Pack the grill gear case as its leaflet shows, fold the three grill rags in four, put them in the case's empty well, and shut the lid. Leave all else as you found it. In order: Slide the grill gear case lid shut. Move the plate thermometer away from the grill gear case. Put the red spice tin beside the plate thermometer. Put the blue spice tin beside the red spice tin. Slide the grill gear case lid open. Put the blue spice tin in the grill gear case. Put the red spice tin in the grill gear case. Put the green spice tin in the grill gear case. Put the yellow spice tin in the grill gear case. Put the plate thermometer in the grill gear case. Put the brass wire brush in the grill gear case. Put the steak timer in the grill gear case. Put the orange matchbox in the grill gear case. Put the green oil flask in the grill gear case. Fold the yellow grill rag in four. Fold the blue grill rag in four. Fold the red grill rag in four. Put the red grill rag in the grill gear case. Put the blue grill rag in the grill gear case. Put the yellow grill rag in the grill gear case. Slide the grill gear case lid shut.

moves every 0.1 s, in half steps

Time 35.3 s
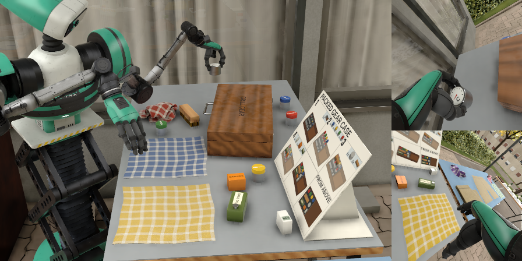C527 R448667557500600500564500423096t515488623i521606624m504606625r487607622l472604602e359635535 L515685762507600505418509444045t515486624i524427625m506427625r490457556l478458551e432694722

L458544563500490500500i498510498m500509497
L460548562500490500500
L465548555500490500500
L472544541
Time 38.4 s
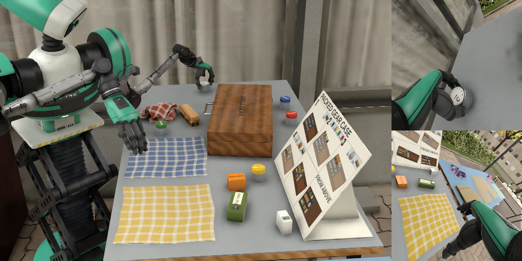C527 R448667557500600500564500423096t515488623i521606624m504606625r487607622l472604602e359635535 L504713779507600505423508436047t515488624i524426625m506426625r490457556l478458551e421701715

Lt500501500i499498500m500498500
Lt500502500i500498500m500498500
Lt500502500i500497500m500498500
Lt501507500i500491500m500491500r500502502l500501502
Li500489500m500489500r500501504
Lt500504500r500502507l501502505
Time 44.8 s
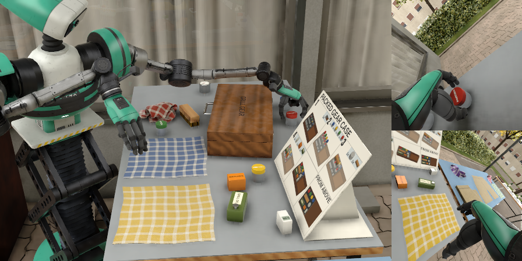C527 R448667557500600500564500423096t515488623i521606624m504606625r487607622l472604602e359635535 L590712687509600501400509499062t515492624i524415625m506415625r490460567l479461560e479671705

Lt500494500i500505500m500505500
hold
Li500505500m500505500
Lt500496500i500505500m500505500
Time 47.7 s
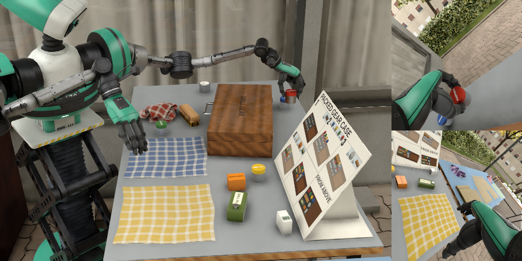C527 R448667557500600500564501423096t515488623i521606624m504606625r487607622l472604602e359635535 L587687691509600501400509498037t515480624i524428625m506428625r490458556l478459551e479664711

L454454543499494502500
L448470549499490502500
L443484556499488502500
L440494563501486503500
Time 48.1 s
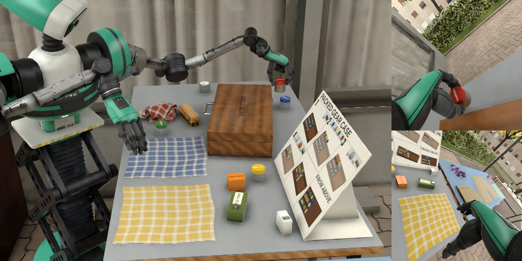C527 R448667557500600500564501423096t515488623i521606624m504606625r487607622l472604602e359635535 L576680700510600500401510492037t515480624i524428625m506428625r490457556l478459551e473670715

L436498570501482503500
L431500573502480501500
L427502576500480500500
L427502576499480502500e451536516
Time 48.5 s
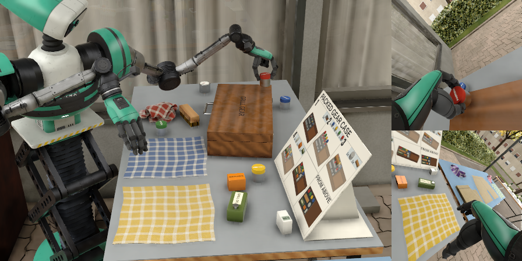C527 R448667557500600500564501423096t515488623i521606624m504606625r487607622l472604602e359635535 L563679715510599502403510480037t515480624i524428625m506428625r490457556l478459551e463680718

L427502576501480503500
L427500576501480503500
L427500576501480503500
L427500577501480503500
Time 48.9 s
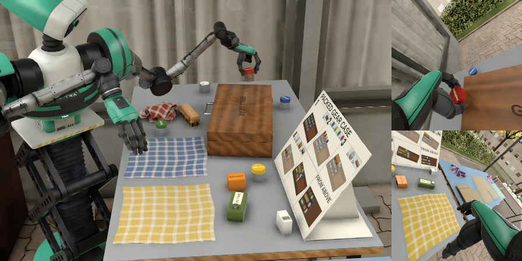C527 R448667557500600500564501423096t515488623i521606624m504606625r487607622l472604602e359635535 L548679730509600503406510466037t515480624i524428625m506428625r490457556l478459551e454686720

L431502573499482502500
L437506568499484502500
L442510564499484502500
L446516561501484503500e462514505
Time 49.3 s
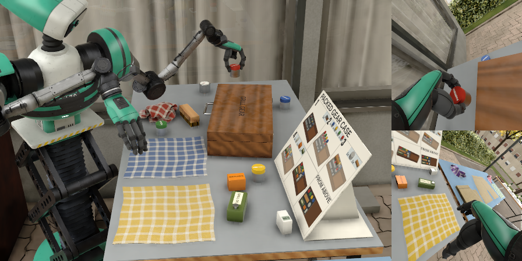C527 R448667557500600500564500423096t515488623i521606624m504606625r487607622l472604602e359635535 L535680745508600503411509455037t515480624i524428625m506428625r490457556l478459551e447690721

L451526559502486501500e458516504
L454536556502488501500
L458544555500488500500
L461550554500488500500
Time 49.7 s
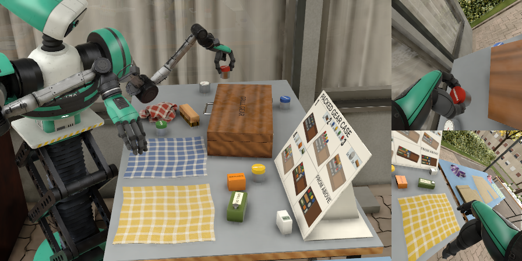C527 R448667557500600500564500423096t515488623i521606624m504606625r487607622l472604602e359635535 L525687756508600505416509447037t515480624i524428625m506428625r490457556l478459551e438694720

L464552551500490500500
L471550543500492500500
L478546530500494500500
L487546519500496500500
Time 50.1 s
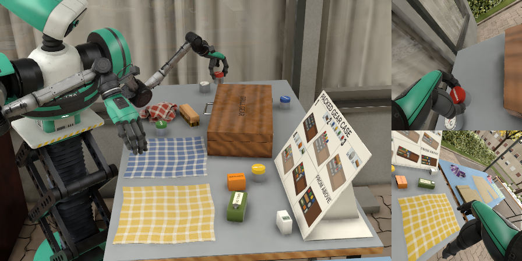C527 R448667557500600500564500423096t515488623i521606624m504606625r487607622l472604602e359635535 L519698765508600505419509442037t515480624i524428625m506428625r490457556l478459551e432697718

L492546510
L497544503502498501500
L500540500
L500534500
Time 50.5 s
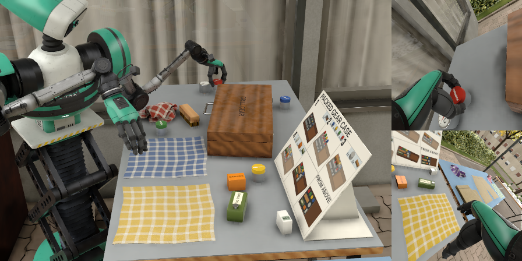C527 R448667557500600500564500423096t515488623i521606624m504606625r487607622l472604602e359635535 L518707766507600505420509441037t515480624i524428625m506428625r490457556l478459551e429700715

L500522500
hold
hold
hold
L498502499
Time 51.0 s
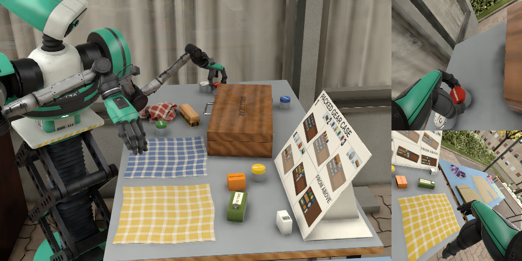C527 R448667557500600500564500423096t515488623i521606624m504606625r487607622l472604602e359635535 L518710766507600506420509441037t515480624i524428625m506428625r490457556l478459551e428701714

L498506499
L498510499
L499510497
L499510497
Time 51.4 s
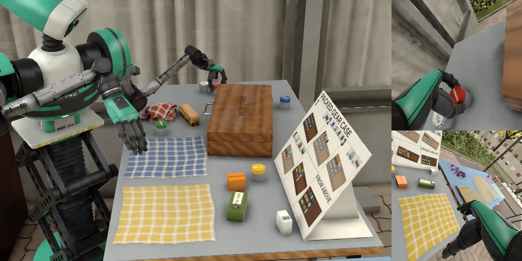C527 R448667557500600500564500423096t515488623i521606624m504606625r487607622l472604602e359635535 L518712766507600505420509441037t515480624i524428625m506428625r490457556l478459551e428701713

L498510499
L498512499
L500498500
hold
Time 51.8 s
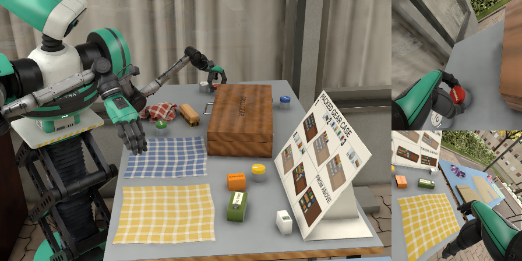C527 R448667557500600500564500423096t515488623i521606624m504606625r487607622l472604602e359635535 L518712766507600506420509441037t515480624i524428626m506428625r490457556l478459551e427702713

hold
hold
hold
hold
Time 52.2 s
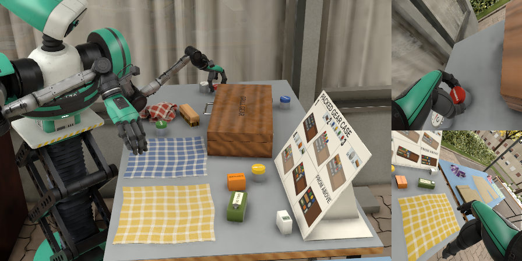C527 R448667557500600500564500423096t515488623i521606624m504606625r487607622l472604602e359635535 L518712766507600506420509441037t515480624i524428626m506428625r490457556l478459551e427701713

Lt500490499i500505499m500505499
Lt500498500i500501500m500501500
Lt500501500i500499500m500499500
Lt500501500i500498500m500498500
Lt500502500i500498500m500498500
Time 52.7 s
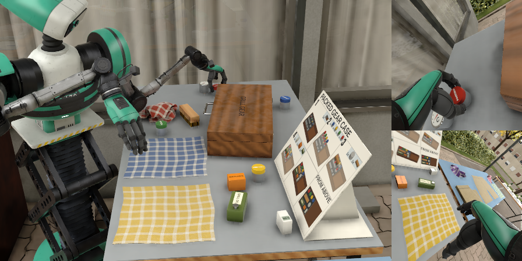C527 R448667557500600500564500423096t515488623i521606624m504606625r487607622l472604602e359635535 L518712766507600506420509441042t515483624i524426626m506426625r490457556l478459551e427701713

Lt500502500i500497500m500497500
Lt500507500i500492500m500493500r500502502l500501501
Lt500508500i500490500m500491500r500501504l500501503
Lt500506500r500502507l501503504
Ll501501506
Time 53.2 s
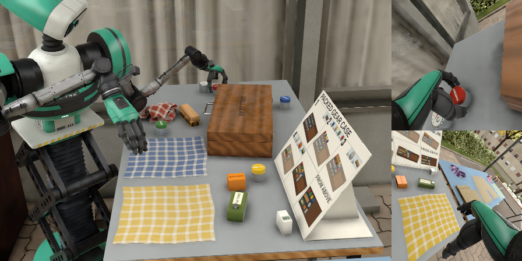C527 R448667557500600500564500423096t515488623i521606624m504606625r487607622l472604602e359635535 L518712766507600506420509441058t515490624i524417626m506417626r490458560l478460554e427701713

Lr500500504l500500504
Lm500499500r500500502l500500503
Lr500500502l500500502
hold
hold
